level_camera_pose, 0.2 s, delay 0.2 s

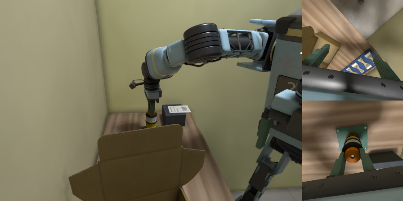R 3 467 801, 0 100 0, -19 0 98, 35. L 271 266 280, 0 100 -1, 59 -1 -81, 110. Camera 602, 0 45 89, 100 -1 0
R501617450500600500481500598035 L568567320500600499559499419110

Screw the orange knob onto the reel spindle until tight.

R501616450500600501484499599050
